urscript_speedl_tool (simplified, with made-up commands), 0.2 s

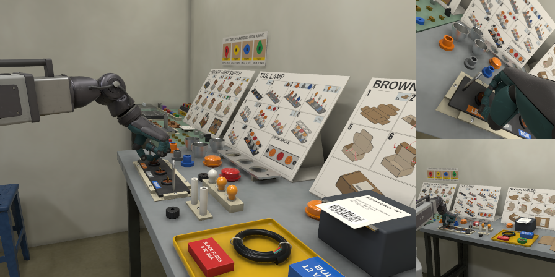R -139 265 817, 0 100 1, 97 0 25, 0, tips 18 39 103, 20 52 102, 7 32 71, -8 29 65, -17 31 57. Base. Camera 282, 1 23 97, 100 -3 0

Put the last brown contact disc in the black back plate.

speedl(in_tool([-0.001, -0.004, 0.019, 0.00, 0.00, 0.00]), a=5)
rq_move(255)
set_thumb([0.000, 0.000, 0.000])
set_index([0.000, 0.000, 0.000])
set_middle([0.000, 0.000, 0.000])
set_ring([0.000, 0.000, 0.000])
set_little([0.000, 0.000, 0.000])
set_base([0.000, 0.000, 0.00])
